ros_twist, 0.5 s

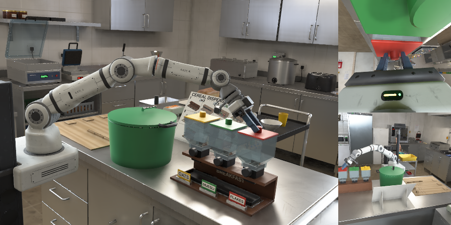R 423 -788 295, 8 -72 -69, 99 11 0, 36. Base. Camera -748 -1238 641, 78 57 -25, 60 -80 5

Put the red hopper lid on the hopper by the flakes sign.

twist: {linear: {x: -0.033, y: 0.046, z: 0.053}, angular: {x: 0.00, y: 0.00, z: 0.00}}
gripper: {position: 0.060}
cmd_vel: {linear: {x: 0.000, y: 0.000}, angular: {z: 0.000}}
